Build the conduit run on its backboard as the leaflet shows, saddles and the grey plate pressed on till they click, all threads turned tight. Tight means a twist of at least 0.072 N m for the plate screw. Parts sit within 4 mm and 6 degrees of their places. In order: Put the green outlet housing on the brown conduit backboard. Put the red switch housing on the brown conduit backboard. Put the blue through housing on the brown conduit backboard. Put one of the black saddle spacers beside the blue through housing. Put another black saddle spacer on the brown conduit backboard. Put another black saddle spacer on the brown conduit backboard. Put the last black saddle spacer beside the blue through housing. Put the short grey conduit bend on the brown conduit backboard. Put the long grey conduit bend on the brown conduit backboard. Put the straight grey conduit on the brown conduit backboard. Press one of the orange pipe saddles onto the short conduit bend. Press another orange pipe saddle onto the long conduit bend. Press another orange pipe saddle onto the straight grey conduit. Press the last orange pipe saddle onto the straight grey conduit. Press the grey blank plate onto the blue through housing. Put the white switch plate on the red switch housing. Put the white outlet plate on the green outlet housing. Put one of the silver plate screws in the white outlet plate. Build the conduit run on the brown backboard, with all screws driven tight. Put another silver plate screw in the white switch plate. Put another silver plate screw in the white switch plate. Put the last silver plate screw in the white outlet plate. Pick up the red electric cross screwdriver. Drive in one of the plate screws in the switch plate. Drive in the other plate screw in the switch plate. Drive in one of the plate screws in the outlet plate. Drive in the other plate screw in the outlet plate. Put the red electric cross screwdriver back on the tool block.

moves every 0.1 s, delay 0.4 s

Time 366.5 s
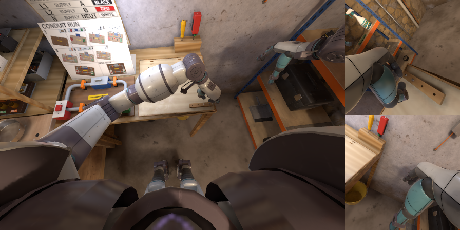C569 R611611350500600500494500600119t521486652i530630654m506630655e664497239 L547648331508598519409499542005t524460633i527424635m508446592e419623301 E497569

L496505493
L492511487
L493517487
L496517493
L499512497
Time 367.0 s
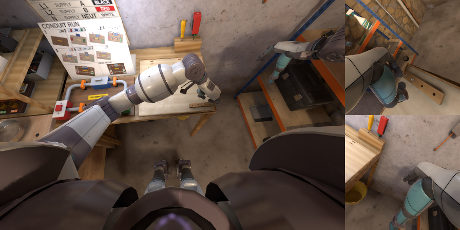C569 R611611350500600500494500600119t521486652i530630654m506630655e664497239 L547648331509598519409500542005t524460633i527424635m508446592e419623301 E497569

hold
hold
Li499499501
hold
L500501501i499499502
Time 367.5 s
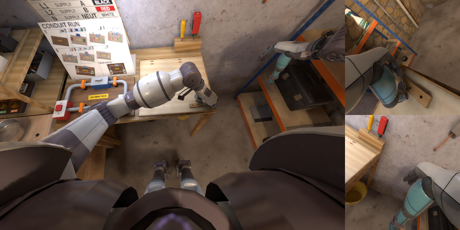C569 R611611351500600500494500600119t521486652i530630654m506630655e664497239 L545654327509598519409500542004t524460633i527424634m508446592e415626296 E497569

hold
Lt500496500i500502501
Lt500495501i500504501
hold
Lt500496500i500505500
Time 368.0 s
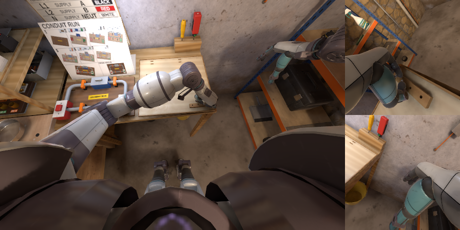C569 R611611351500600500494500600119t521486652i530630654m506630655e664497239 L545654327509598519409500542004t524460633i527424635m508446592e415626296 E497569

Lt500496500i500505500
Li500505500
Lt500496500i500500501
Lt500500499i500501500
L499501501t501498498i501503499m500500497
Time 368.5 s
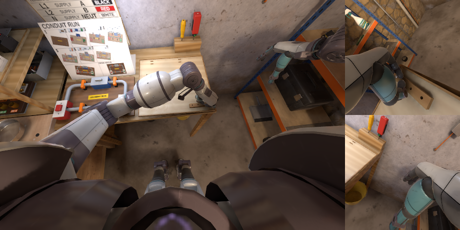C569 R611611351500600500494500600119t521486652i530630654m506630655e664497239 L545654327509598519409500542000t524454633i527429635m508446592e415626297 E497569

L500499501m500500496
L499496501t501497498i501504498m500500496
L500493501t500498499i500502499m500500496
L500490500m500500496
L500490500
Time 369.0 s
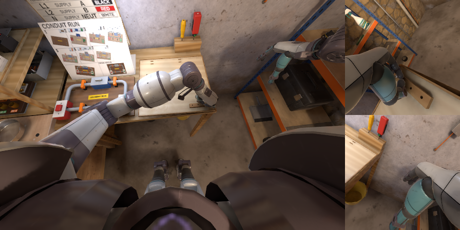C569 R611611351500600500494500600119t521486652i530630654m506630655e664497239 L545654327509598519409500542000t524453633i527430635m508446591e415626297 E497569

L500492500m500500498
hold
hold
hold
hold
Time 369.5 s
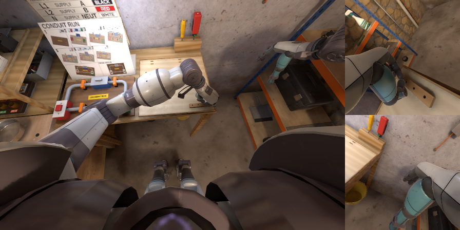C569 R611611351500600500494500600119t521486652i530630654m506630655e664497239 L545650327509598519409500542000t524453633i527430635m508446585e415624298 E497569

L500491499
L499483500
L494475502500499500500
L487474504
L476476507500498500500
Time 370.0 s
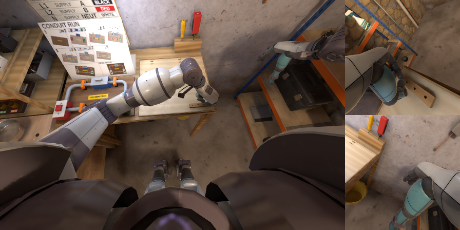C569 R611611350500600500494500600119t521486652i530630654m506630655e664497239 L545650327509598519409500542000t524453633i527430635m508446584e416624298 E497569

L467482510500497500500
L461489511499496500500t500497499m500500499
L459493512499495500500i500503499
L459497511499495500500t501497498m500499498
L459499510500495500500t501496498m500499498
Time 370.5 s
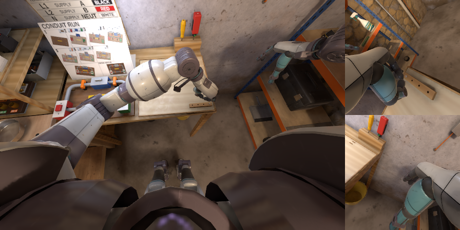C569 R611611351499600500494500600119t521486652i530630654m506630655e664497239 L538638329509598520409500540000t524453633i527430635m508446584e412620301 E497569

L460499510500495500500
L459500510500495501500m500500499
L459500510499495501500
L459501509499495500500
L459501509500495500500
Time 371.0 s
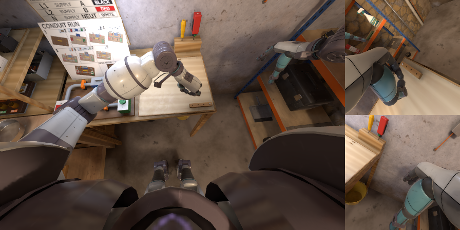C569 R611611350499600500494500600119t521486652i530630654m506630655e664497239 L518635334508598520406501533000t524453633i527430636m508445582e394616296 E497569

L458501507500495500500
L458500507500495500500
L458500506499495500500
L459500505499495500500
L458500505500495500500
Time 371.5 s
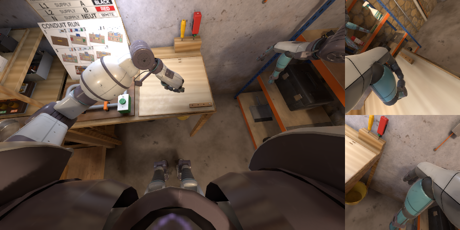C569 R611611350499600500494500600119t521486652i530630654m506630655e664497239 L497635339506598520403501524000t524453633i527430636m508445581e377611286 E497569

L458501503500495500500
L458500503500495500500
L458500501500495500500
L458501500500495500500
L458501499499495500500
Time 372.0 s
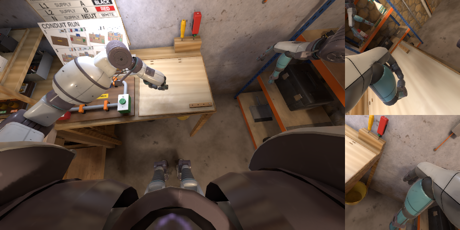C569 R611611350499600500494500600119t521486652i530630654m506630655e664497239 L476635342505598520401502516000t524453633i527430636m508445581e362604275 E497569

L458500499499495500500
L457500498500495501500
L458501496500495501500
L458501495500495500500
L458500495500495500500
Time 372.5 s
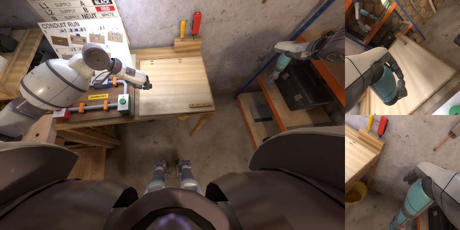C569 R611611351499600500494500600119t521486652i530630654m506630655e664497239 L454635342503598520400502507000t524453633i527430636m508445581e348595261 E497569

L458500493499495500500
L459500492499495500500
L459501491500495500500
L459500490500495500500
L459500489500495500500t500497499i501504498m500500499
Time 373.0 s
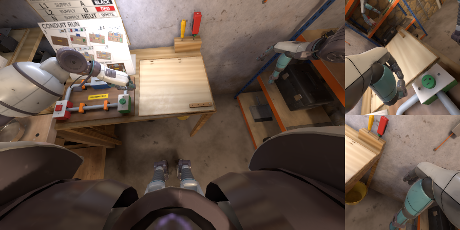C569 R611611351499600500494500600119t521486652i530630654m506630655e664497239 L433635340501598520400502498000t524453633i527430636m508445581e337581247 E497569

L459500489500494500500
L459501488500495500500
L459500487500495500500
L460500487499495500500
L460500486499495500500
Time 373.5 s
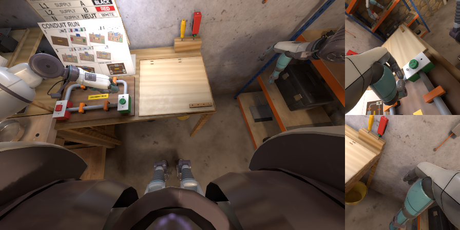C569 R611611351499600500494500600119t521486652i530630654m506630655e664497239 L412635335500598520401502490000t524453633i527431636m508445581e329562233 E497569

L460501485500495499500
L460500485500495500500
L461500484500495500500
L461500484500495500500
L461501484500495500500
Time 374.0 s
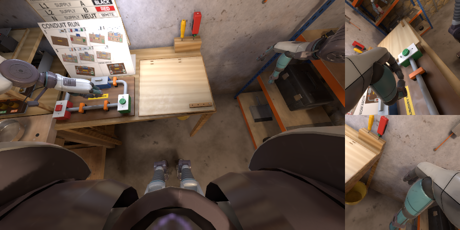C569 R611611350499600500494500600119t521486652i530630654m506630655e664497239 L392635328499598519402502481000t524453634i528431635m509445581e325535225 E497569

L461501483499495500500
L461501483499495500500
L461501483500495500500
L462502483500496500500e503493484
L462503482500497500500e502499482
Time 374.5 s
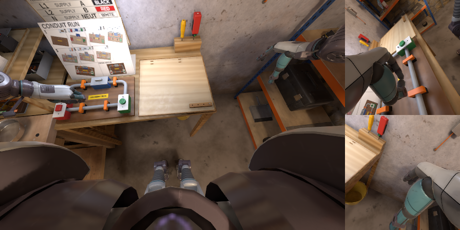C569 R611611351499600500494500600119t521486652i530630654m506630655e664497239 L372635320497598520404503472000t524453634i528431635m509445581e327515220 E497569

L465505483500498500500e501504483
L467506485e500505486
L476510489499499500500
L485510493
L494508497
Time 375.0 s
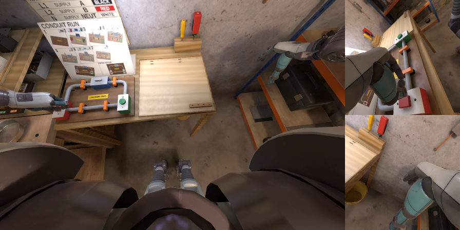C569 R611611350499600500494500600119t521486652i530630654m506630655e664497239 L353635311497598520406504465000t524453634i528431635m509445581e329510212 E497569

hold
hold
hold
hold
hold
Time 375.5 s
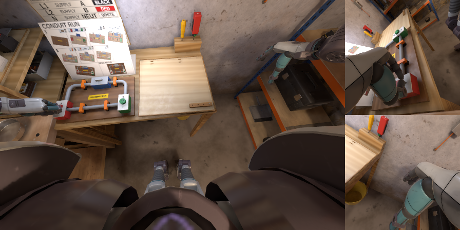C569 R611611351500600500494500600119t521486652i530630654m506630655e664497239 L344640307497598519407504464000t524453634i528431635m509445580e329513209 E497569

L500502501499499501500
L499504502
L500506502
L499505501
L500504500
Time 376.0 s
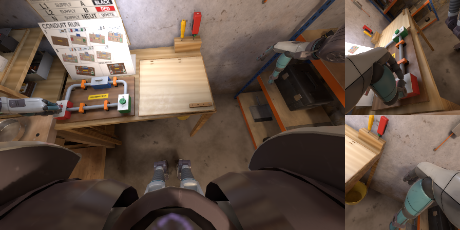C569 R611611351500600500494500600119t521486652i530630654m506630655e664497239 L344640307496598519407504464000t524453634i528431635m509445580e328513209 E497569

L500502500
hold
L500501500
hold
L500502500
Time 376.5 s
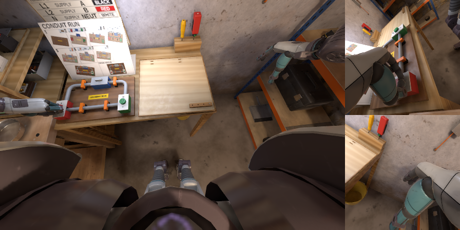C569 R611611351500600500494500600119t521486652i530630654m506630655e664497239 L343642308496598518407503463000t524453634i528431635m509445580e328514210 E497569

L500502500
L500503500
hold
L500500500
hold
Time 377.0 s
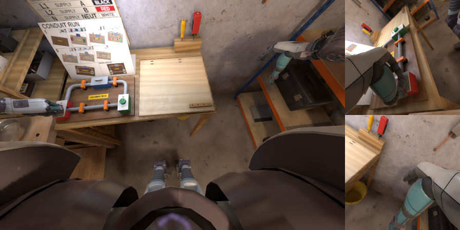C569 R611611351500600500494500600119t521486652i530630654m506630655e664497239 L343642308496598518407503463000t524453634i528431635m509445580e328515210 E497569

hold
hold
hold
hold
hold
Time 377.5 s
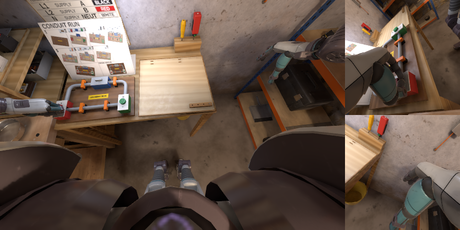C569 R611611351500600500494500600119t521486652i530630654m506630655e664497239 L343643308496598518407503463000t524453634i528431636m509445580e328515210 E497569

hold
Lt501497499i500502499
Lt500499500i500501500
Lt500501500i500499500
hold
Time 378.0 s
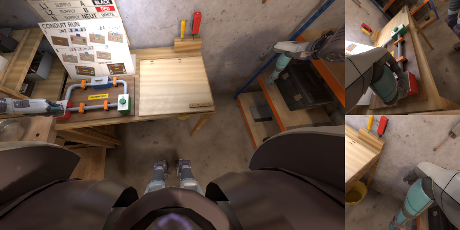C569 R611611351500600500494500600119t521486652i530630654m506630655e664497239 L343643308496598518407503463000t524453634i528431636m509445580e328515210 E497569

Lt500502500i500498500
Lt500504500i499496500m500501505
Lt500506500i499494500m500500507
Lm500501509
Lm500500507
Lm500500503
L501496500m500500503
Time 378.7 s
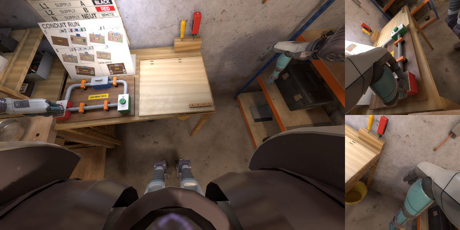C569 R611611351500600500494500600119t521486652i530630654m506630655e664497239 L343643308496598518407503463000t524455634i527429636m509445582e328515210 E497569

L505487500m500500502
L514479502
L532480506
L548486510500499500500
L557493512
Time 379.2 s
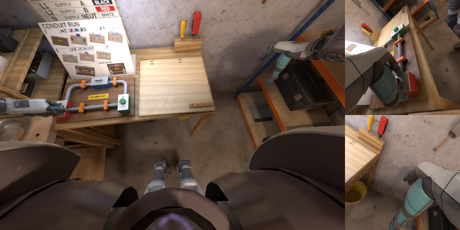C569 R611611351500600500494500600119t521486652i530630654m506630655e664497239 L344642308496598518407503463005t523460634i526424636m509446591e328515210 E497569

L558497512500498500500
L559500512500498500500e498501518
L558501512501498500500e498503523
L558502511501498500500e497512522
L556501511e495518517
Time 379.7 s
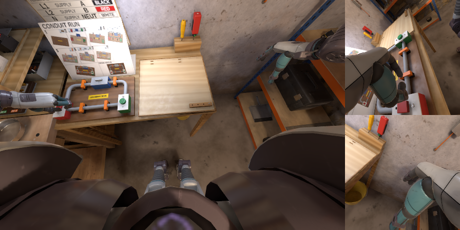C569 R611611351500600500494500600119t521486652i530630654m506630655e664498240 L361635311495598518407502462005t523460634i526424636m509446593e329510210 E497569

L555501510501498499500
L552501509500498499500
L554502509500498500500
L555501510
L555501510501498500500
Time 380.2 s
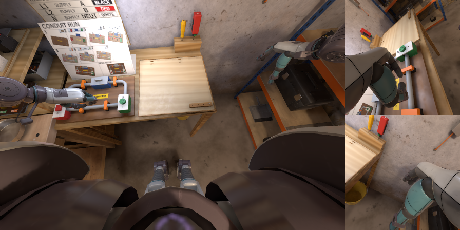C569 R611611351500600499494501600119t521486652i530630654m506630655e664497239 L390635317493598518409501459005t523460634i526424636m509446593e327514220 E497569

L554501509501498500500
L555501509501497500500
L556501509
L557501509501498500500
L559501508501498501500
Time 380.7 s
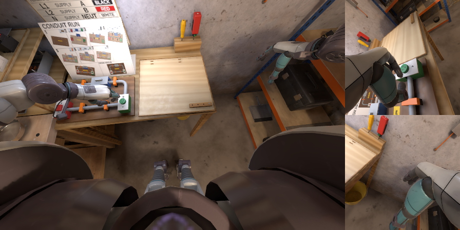C569 R611611351500600499494500600119t521486652i530630654m506630655e664498239 L417636322493598517410501457005t523460634i526424636m509446593e326542226 E497569

L560501507500498501500
L560501507500498501500
L560501506
L560501505501498500500
L560501505501498500500
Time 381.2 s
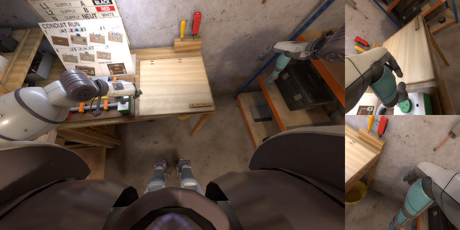C569 R611611351500600500494500600119t521486652i530630654m506630655e664498240 L445637326492598518412501453005t523460634i526424636m509446593e338588235 E497569

L560501504501498500500
L560501504500498500500
L560501504500498500500
L560501503501498501500
L560502502501498501500
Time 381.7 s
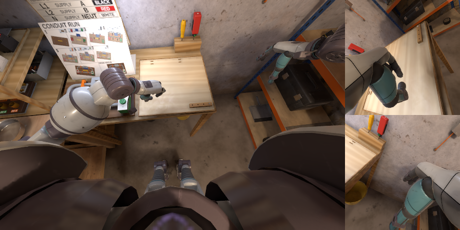C569 R611611351500600499494501600119t521486652i530630654m506630655e664498240 L475638329490598518414501449005t523460634i526424636m509446593e364618254 E497569

L560501502
L560501502500498500500
L560501501
L560504501501498500500
L558507501
